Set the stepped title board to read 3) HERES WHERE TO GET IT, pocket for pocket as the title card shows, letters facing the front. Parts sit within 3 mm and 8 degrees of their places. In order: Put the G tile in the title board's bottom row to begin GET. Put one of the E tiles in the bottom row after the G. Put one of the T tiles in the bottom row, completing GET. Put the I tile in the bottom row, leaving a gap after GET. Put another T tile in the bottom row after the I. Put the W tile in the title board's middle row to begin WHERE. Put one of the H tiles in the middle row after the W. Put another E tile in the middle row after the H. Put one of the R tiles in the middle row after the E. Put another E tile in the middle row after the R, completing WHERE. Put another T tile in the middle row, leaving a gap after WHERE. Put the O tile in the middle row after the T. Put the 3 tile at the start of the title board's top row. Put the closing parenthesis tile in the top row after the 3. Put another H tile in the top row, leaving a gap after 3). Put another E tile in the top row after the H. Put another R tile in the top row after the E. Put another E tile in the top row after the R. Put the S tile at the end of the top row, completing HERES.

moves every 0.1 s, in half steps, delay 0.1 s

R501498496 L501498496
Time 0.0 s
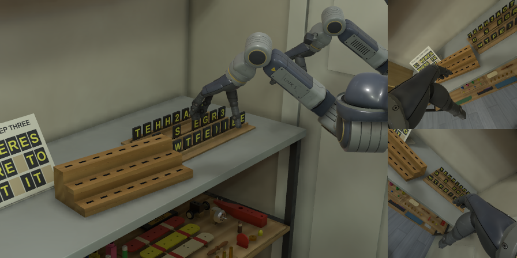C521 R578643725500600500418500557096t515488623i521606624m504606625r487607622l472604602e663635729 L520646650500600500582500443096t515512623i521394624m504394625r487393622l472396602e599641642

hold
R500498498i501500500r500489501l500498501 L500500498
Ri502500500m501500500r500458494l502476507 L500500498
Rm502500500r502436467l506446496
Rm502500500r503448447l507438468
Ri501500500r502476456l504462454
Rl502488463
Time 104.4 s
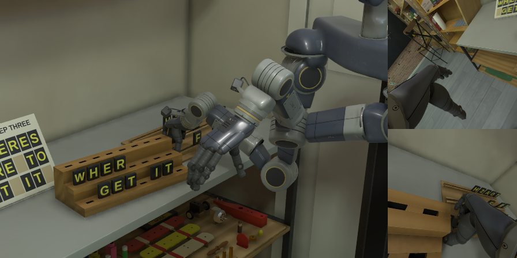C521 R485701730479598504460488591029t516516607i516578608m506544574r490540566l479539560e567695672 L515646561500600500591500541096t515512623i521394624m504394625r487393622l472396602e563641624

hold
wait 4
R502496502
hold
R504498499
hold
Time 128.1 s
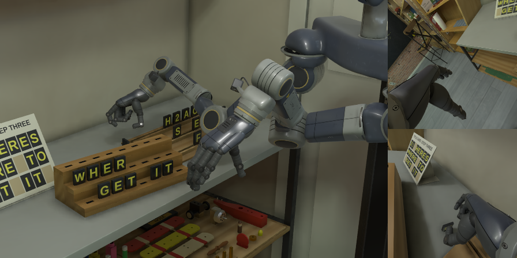C521 R450687738493592463400494505030t516516607i516578608m506544574r490540566l479539559e525667702 L515646561500600500591500541096t515512623i521394624m504394625r487393622l472396602e563641624

R502486498516474502500
R501486496514472502500
R501486496515472504500
R502486498515474506500
R504488498515474506500
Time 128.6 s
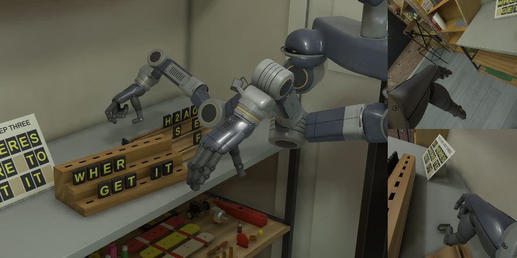C521 R449684738498597476403493478030t516516607i516578608m506544574r490540566l479539559e523662706 L515646561500600500591500541096t515512623i521394624m504394625r487393622l472396602e563641624

R504486498515474506500
R505486495515474506500
R508488497515474508500
R508490501513472508500
R508498501511476507500
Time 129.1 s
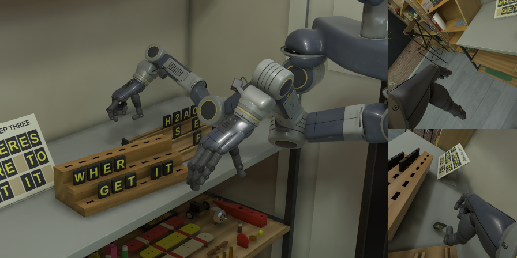C521 R450681739496599490412492453030t516516607i516578608m506544574r490540566l479539559e523660708 L515646561500600500591500541096t515512623i521394624m504394625r487393622l472396602e563641624

R506510499509482507500
R504514498507488505500
hold
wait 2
Rt500500501i500501502m500500501
Rt501496508i500506510m499501512
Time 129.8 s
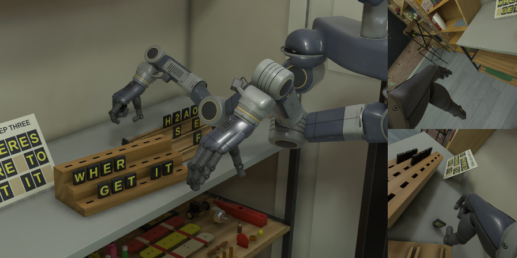C521 R451683739493600496419492442030t516516607i516578608m506544574r490540566l479539559e523661709 L515646561500600500591500541096t515512623i521394624m504394625r487393622l472396602e563641624

Rt501487515i502517516m499512533
Rt499478515i503520514m499541547
Rt498478508i505519505m501554538
Rt499486501i505509500m501549517
Rt500493499i505504499m501529502
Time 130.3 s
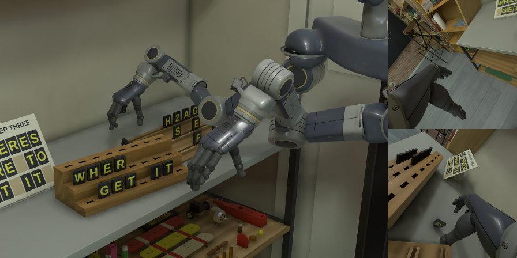C521 R451683739493600495419492442088t515492624i520603625m505587626r490540566l479539559e523661709 L515646561500600500591500541096t515512623i521394624m504394625r487393622l472396602e563641624

Rt500497499i503502500
hold
Rt500502501i500498501m500499500
Rt500514501i500488501m500490500
R504494499t500517502i500488501m500488500
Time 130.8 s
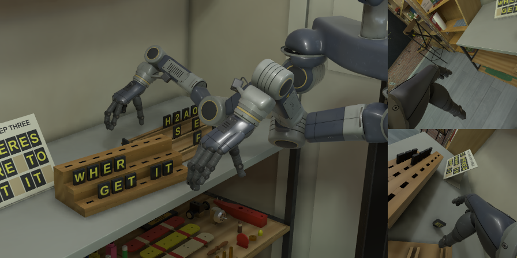C521 R451683739493600495419492442096t515489623i524604625m506605625r490540566l479539559e523661709 L515646561500600500591500541096t515512623i521394624m504394625r487393622l472396602e563641624

R504492499i500489500m500488500
R502490500t500511500i500490500m500488500
R502490498t500511500i500489500m500488500
R502490498t500511500i500490500m500488500
Rt500510500i500490500m500488500
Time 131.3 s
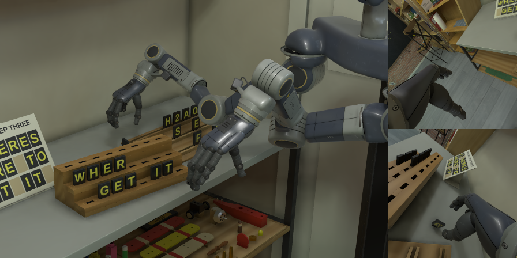C521 R451682739493600495419492442058t515511625i524584626m506585625r490540566l479539559e523660709 L515646561500600500591500541096t515512623i521394624m504394625r487393622l472396602e563641624

R502502500t500509500i500489500m500488500
R504508499t500509500i500488500m500488500
R504510499t500510500i500488500m500489500
R502510498t500504500i500493500m500495500
R502510498t500505500m500496500
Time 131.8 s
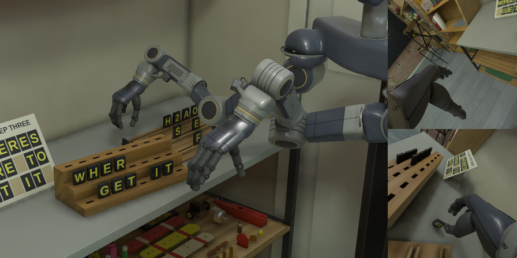C521 R450683739493600495419492442026t515525625i524567626m506567625r490540566l479539559e523660709 L515646561500600500591500541096t515512623i521394624m504394625r487393622l472396602e563641624

R504512498t500504499i500497499m500497499
R504512499t500508498i500496499m500496499r500500497l500500498
R502510500t500501500i500500499m501500500r500500501l500500501
R502510500i500501500r500500501l500500501
R504510498m500501501
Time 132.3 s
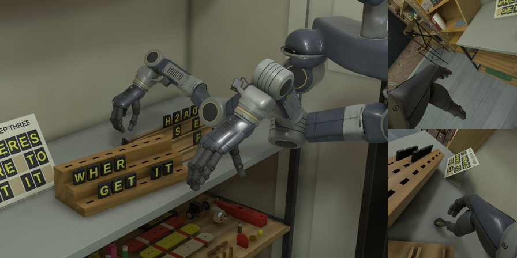C521 R450687739493600495419492442017t515531624i524563625m506564625r490540565l479539559e524662709 L515646561500600500591500541096t515512623i521394624m504394625r487393622l472396602e563641624

R504508498
R502508498500498500500
R502508500
R502506500
R504506499
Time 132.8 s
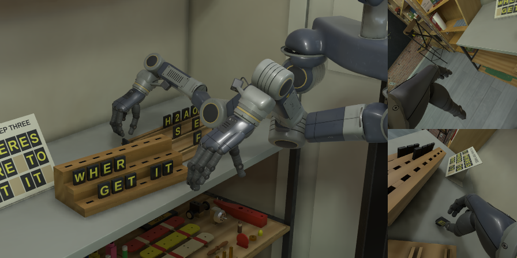C521 R450690739494600495419492442020t515529625i524564625m506564626r490540566l479539560e524662708 L515646561500600500591500541096t515512623i521394624m504394625r487393622l472396602e563641624

R504506498
R502506498
hold
R504500499
hold
